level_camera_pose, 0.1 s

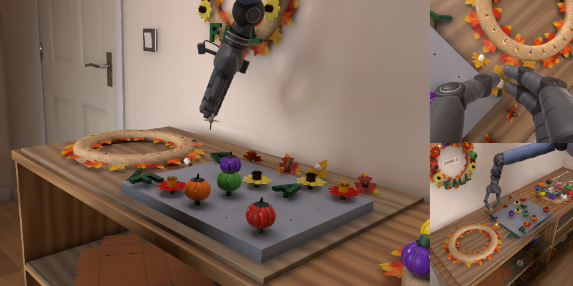R -9 202 1184, -33 93 17, 10 -14 99, 3, tips 0 -13 176, 15 11 177, -15 14 178. Camera 372, 1 24 97, 100 -3 0
R498551546467593517510486599003t500500500i500500500m500500500

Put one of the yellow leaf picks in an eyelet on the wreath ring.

R494555557467593518510485598001t500502499m500496499
